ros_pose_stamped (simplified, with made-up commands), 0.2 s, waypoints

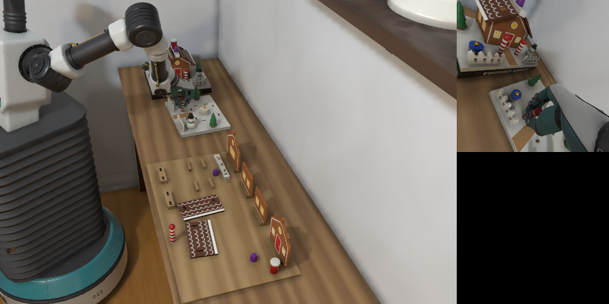R 523 -249 52, 2 -3 -100, 100 7 2, 5, tips 15 36 124, 24 55 125, 6 58 125, -10 43 56, -22 42 51. Base. Camera -459 -1390 955, 59 53 -60, 69 -73 3
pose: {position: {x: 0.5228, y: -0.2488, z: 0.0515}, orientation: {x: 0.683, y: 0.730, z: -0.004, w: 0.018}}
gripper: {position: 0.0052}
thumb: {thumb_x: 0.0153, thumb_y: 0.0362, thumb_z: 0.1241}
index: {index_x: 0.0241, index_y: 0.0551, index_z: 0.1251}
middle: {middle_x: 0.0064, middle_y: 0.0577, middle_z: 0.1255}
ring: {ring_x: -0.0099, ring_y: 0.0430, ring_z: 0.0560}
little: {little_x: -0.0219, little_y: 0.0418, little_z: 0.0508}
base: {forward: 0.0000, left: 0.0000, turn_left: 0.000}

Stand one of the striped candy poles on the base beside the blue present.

pose: {position: {x: 0.5229, y: -0.2488, z: 0.0510}, orientation: {x: 0.683, y: 0.730, z: -0.004, w: 0.018}}
gripper: {position: 0.0000}
thumb: {thumb_x: 0.0156, thumb_y: 0.0454, thumb_z: 0.1216}
index: {index_x: 0.0231, index_y: 0.0511, index_z: 0.1239}
middle: {middle_x: 0.0060, middle_y: 0.0510, middle_z: 0.1226}
ring: {ring_x: -0.0100, ring_y: 0.0432, ring_z: 0.0560}
little: {little_x: -0.0216, little_y: 0.0418, little_z: 0.0507}
base: {forward: -0.0001, left: -0.0001, turn_left: 0.000}
